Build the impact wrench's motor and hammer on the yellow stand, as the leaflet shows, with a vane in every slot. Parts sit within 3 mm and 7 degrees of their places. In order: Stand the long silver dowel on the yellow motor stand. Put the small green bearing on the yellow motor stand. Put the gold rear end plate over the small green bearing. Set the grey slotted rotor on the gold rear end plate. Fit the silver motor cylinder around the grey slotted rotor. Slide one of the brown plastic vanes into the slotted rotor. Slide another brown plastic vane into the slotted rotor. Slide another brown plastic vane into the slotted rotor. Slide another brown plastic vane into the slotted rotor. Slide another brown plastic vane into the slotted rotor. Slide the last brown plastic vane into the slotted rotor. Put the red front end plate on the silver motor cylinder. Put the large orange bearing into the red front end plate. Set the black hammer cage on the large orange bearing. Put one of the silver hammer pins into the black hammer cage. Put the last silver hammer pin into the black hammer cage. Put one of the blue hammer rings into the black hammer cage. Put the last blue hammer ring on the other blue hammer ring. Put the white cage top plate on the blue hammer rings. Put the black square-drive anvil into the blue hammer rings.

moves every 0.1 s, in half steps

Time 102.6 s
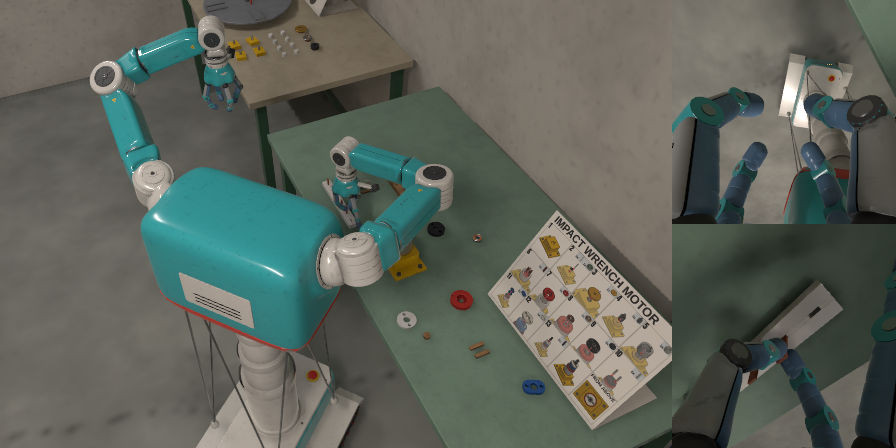C547 R499820572500600500409500459000t500494623i588500615m500505623r412500615e554756526 L413748605500600500587500550043t500528623i528500623m500472623r471500623e348720588

R500444498500502500500i497500502r506500504
R508440490500508500500r506500503
R522450476500516500500
R540454459500530500500i499500501r505500503
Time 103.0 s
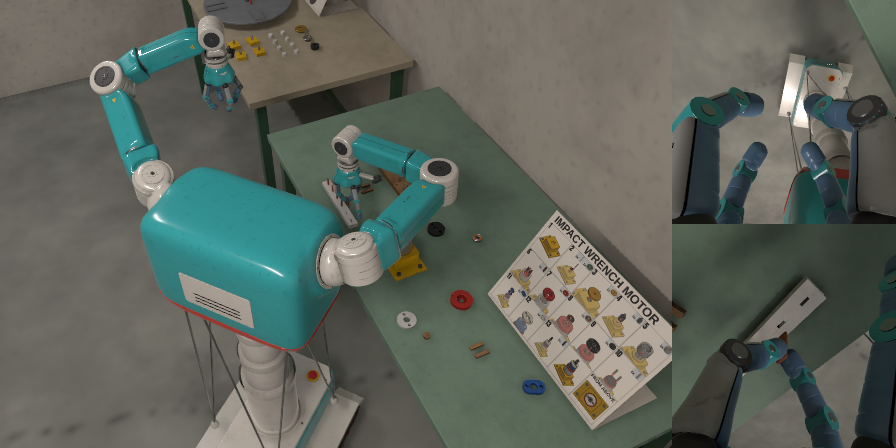C547 R501809570500600500407500464000t500494622i585500618m500505623r419500619e557750524 L413748605500600500587500550043t500528623i528500623m500472623r471500623e348720588

R557450441500544500500i498500501r505500503e557464441
R569446429500552500500
R576448420500558500500i499500500r503500501
R579452417498560500500
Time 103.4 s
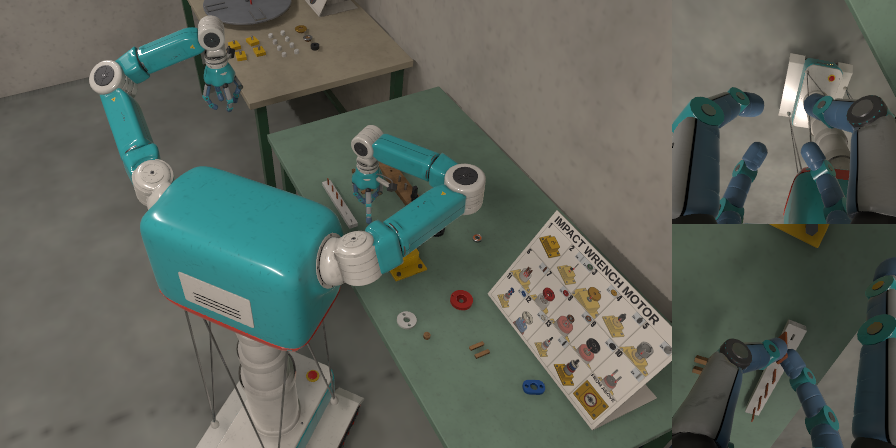C547 R515799556500600501400500501000t500494622i580500621m500505623r424500622e570743509 L413748605500600500587500550043t500528623i528500623m500472623r471500623e347719588

R579456419498560500500
R572460425500556500500
R562466435500548500500
R552480446498540500500
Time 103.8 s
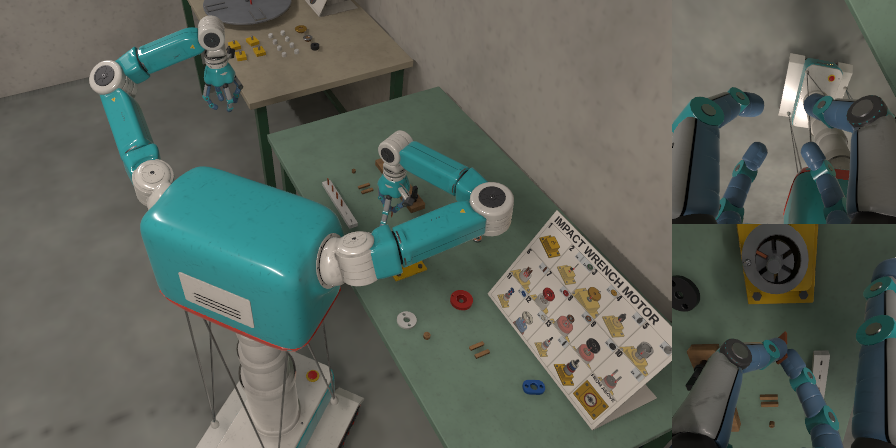C547 R531791541500600501409500541000t500494622i580500621m500505623r424500622e580737486 L413748605500600500587500550043t500528623i528500623m500472623r471500623e347719588

R545498456498534500500
R533518466500526500500
R519538479500514500500
R507542491e503510491
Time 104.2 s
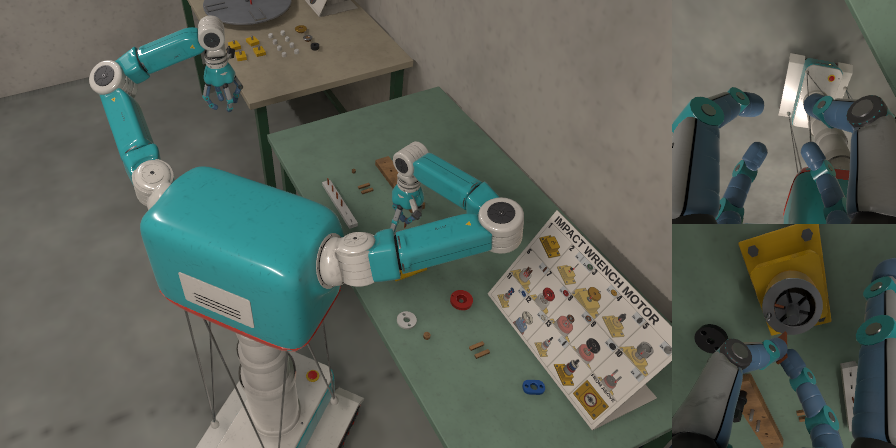C547 R539793534500600500418500558000t500494622i580500621m500505623r424500622e582737475 L413748605500600500587500550043t500528623i528500623m500472623r471500623e347719588

R502530498
R500514500
R500504498
hold
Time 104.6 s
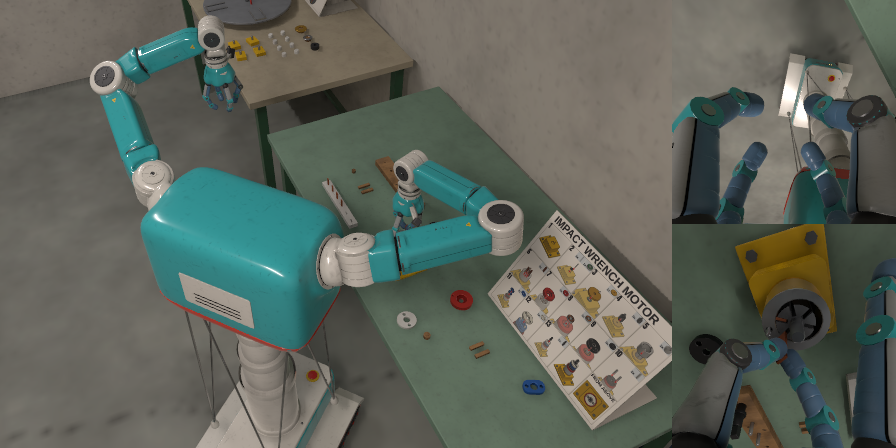C547 R539800533500600500419500558000t500494622i580500621m500505623r424500622e582739475 L413748605500600500587500550043t500528623i528500623m500472623r471500623e348720588

hold
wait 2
R498496498500500498500
hold
R498496498
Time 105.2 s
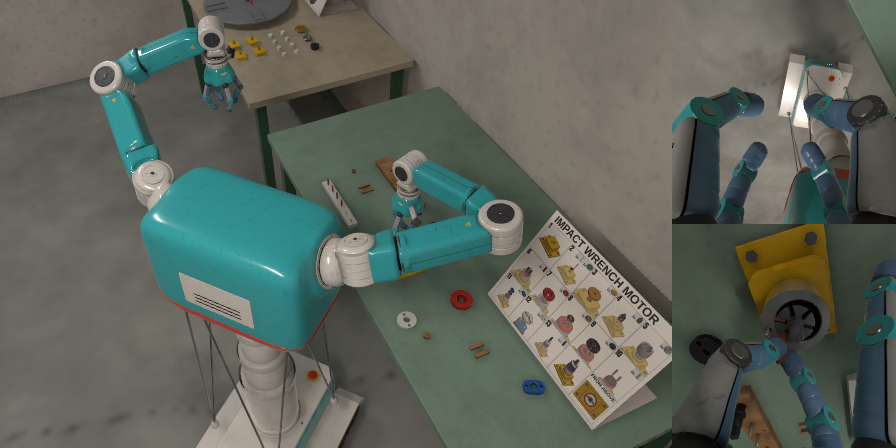C547 R539800533501600500419501558000t500494622i580500621m500505623r424500622e582739476 L413748605500600500587500550043t500528623i528500623m500472623r471500623e348720588

R498498498498498498500
R496500499
R498500498500500500500
R498500498
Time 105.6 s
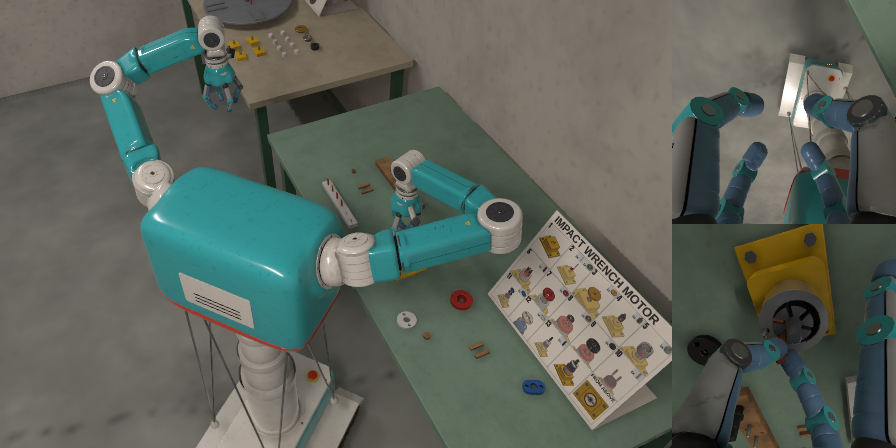C547 R538800533501600499418502558000t500494622i580500621m500505623r424500622e582739477 L413748605500600500587500550043t500528623i528500623m500472623r471500623e348720588

R498502500t500509495i505500497m500489494r501500500
R498504500
R500506498
R501510496
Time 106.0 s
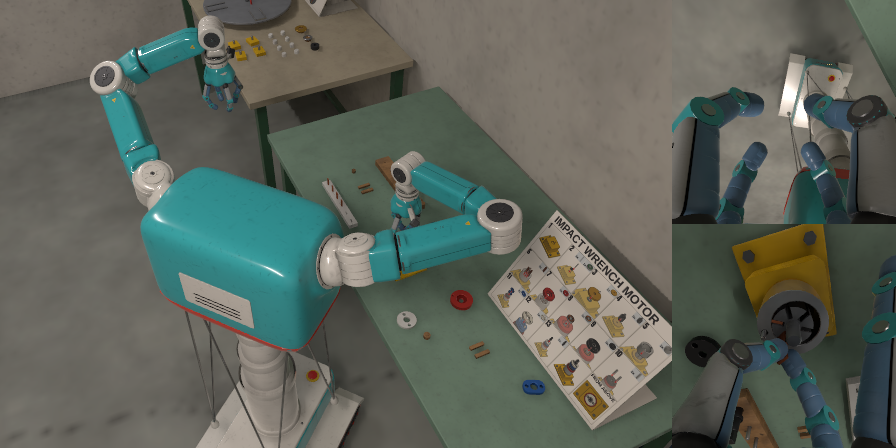C547 R538802533501600499418501558000t500494622i583500619m500505623r425500622e582740477 L413748605500600500587500550043t500528623i528500623m500472623r471500623e348720588

R499516496m500487492
R500516498
R500510498
R500502498
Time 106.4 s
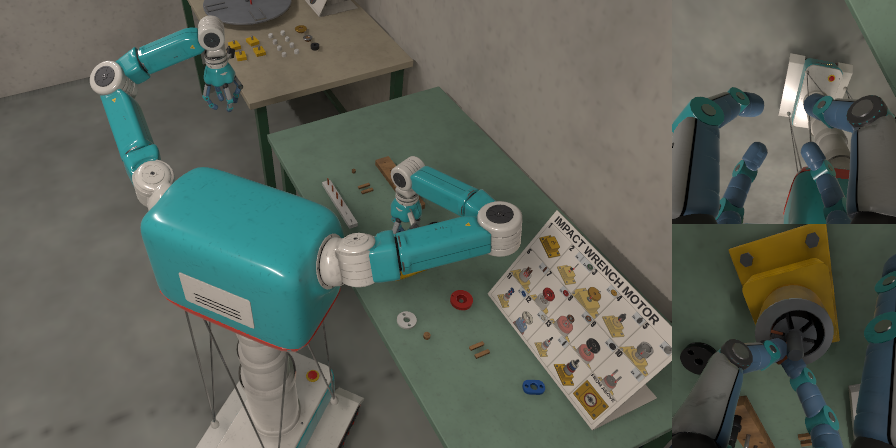C547 R538805533501600499418501558000t500494622i584500618m500505623r425500622e583741477 L413748605500600500587500550043t500528623i528500623m500472623r471500623e348720588

hold
hold
Rt500504498m500494497
Rt500501500m500499500
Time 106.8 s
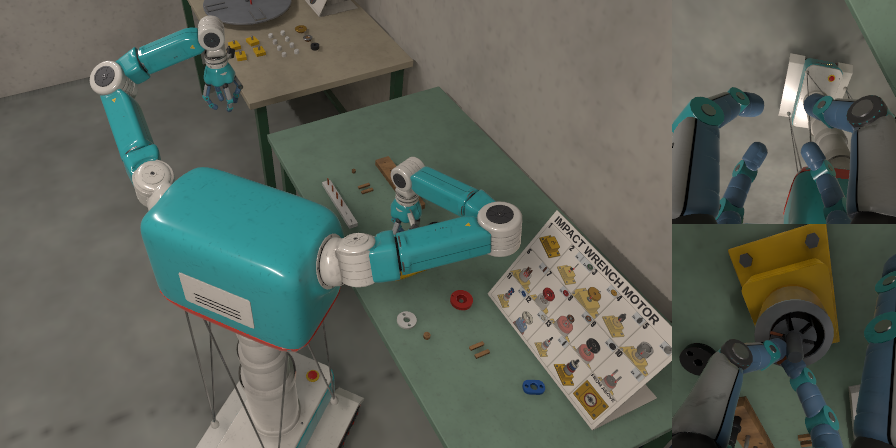C547 R538805533501600499418501558000t500494622i584500618m500505623r425500622e583741477 L413748605500600500587500550043t500528623i528500623m500472623r471500623e348720588

Rt500499500m500502500
Rt500497500m500503500
Rt500496499m500504499
Rt500496500m500504500r499500499
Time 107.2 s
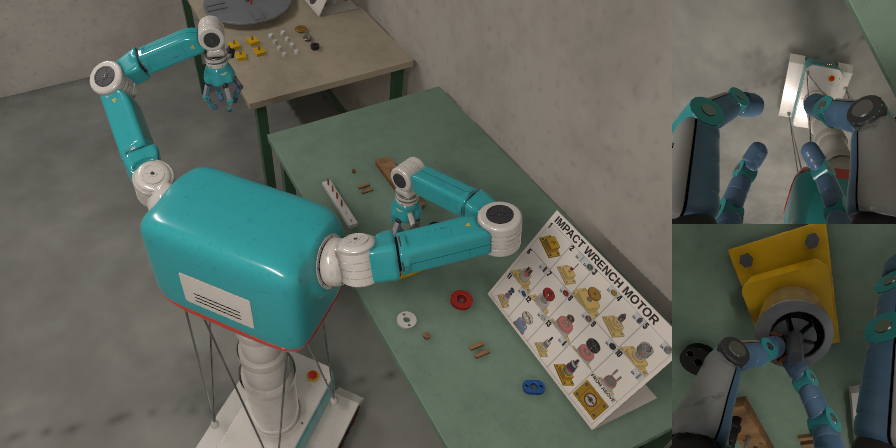C547 R538805533501600499418501558004t500491623i584500618m500508623r425500622e583741477 L413748605500600500587500550043t500528623i528500623m500472623r471500623e348720588

Rt500498500i505500496m500504500r491500496
Rt500499500i508500494r486500493
Rt500499500i506500495r484500490
Ri505500496r487500491
